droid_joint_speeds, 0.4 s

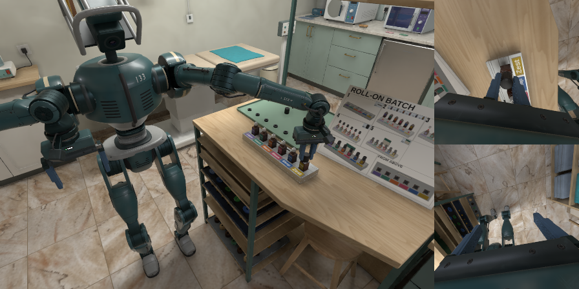R joints 112 54 -91 120 -70 98 -112, 366 -200 232, 0 0 -100, 0 -100 0, 110. L joints 105 5 121 59 59 72 -82, 531 498 96, 0 0 -100, -46 -89 0, 24. Torso joints 442. Base. Camera 981 -122 685, -70 39 -60, 51 86 -4

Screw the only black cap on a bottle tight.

[0.00, 0.00, 0.00, 0.00, 0.00, 0.00, 0.00, 0.00, 0.11, 0.07, 0.23, 0.01, -0.26, -0.13, -2.10, 1.00, 0.000, 0.000, 0.000, 0.000]
